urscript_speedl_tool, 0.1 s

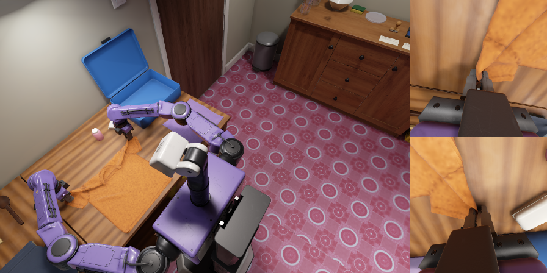R -461 1061 715, 0 100 0, -84 0 54, 15. L -687 1062 365, 0 100 0, 84 -1 -54, 15. Base. Camera 1085, -3 83 55, 100 3 0

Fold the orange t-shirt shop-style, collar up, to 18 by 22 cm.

speedl(in_tool([0.000, 0.000, 0.000, 0.00, 0.00, 0.00]), a=5) # right
rq_move(216) # right
speedl(in_tool([0.000, 0.000, 0.000, 0.00, 0.00, 0.00]), a=5) # left
rq_move(197) # left
set_base([0.000, 0.000, 0.00])
